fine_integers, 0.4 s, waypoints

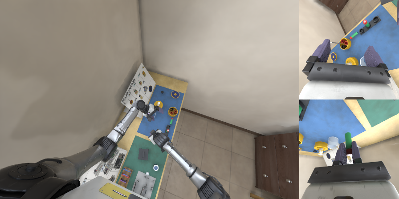R 323 33 148, 21 37 -91, -87 50 0, 17. L 460 51 209, 7 -80 -59, -56 46 -69, 94. Base. Camera 216 21 1013, 39 15 -91, 35 -94 0
32307,3339,14779,-13724,23790,3071,1693,46048,5113,20910,8117,-25072,12993,9400,0,0,0

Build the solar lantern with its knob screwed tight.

32314,3351,16653,-13735,23785,3084,0,46046,5116,20910,8119,-25076,12989,9400,0,-2,0
